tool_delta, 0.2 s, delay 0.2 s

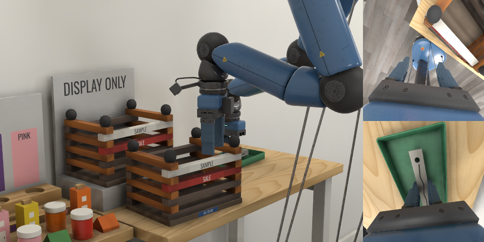R 161 494 1887, 0 100 -1, -78 0 63, 23. L 72 316 1300, 0 100 0, 32 0 95, 70. Base. Camera 1323, 0 19 98, 100 1 0

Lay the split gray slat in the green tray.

R500501510500500500477 L500500500
